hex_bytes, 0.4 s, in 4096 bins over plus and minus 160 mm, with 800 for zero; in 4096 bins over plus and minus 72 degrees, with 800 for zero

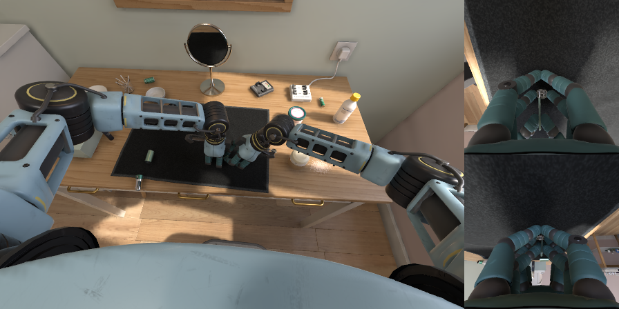R -2 582 315, -57 82 5, -9 0 -100, 0, tips 19 -7 131, 19 6 130, -19 8 131, -19 -8 131. L -61 598 323, -7 100 1, 10 0 100, 0, tips 19 5 132, 19 -6 132, -19 -16 132, -19 17 131. Base. Head 6 60. Camera 618, 0 87 49, 100 0 0

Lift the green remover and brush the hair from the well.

8487F87C8800800800FFF800800800800800800800800800800800800800800800800800800FFF800800800800800800800800800800800800800800800800800
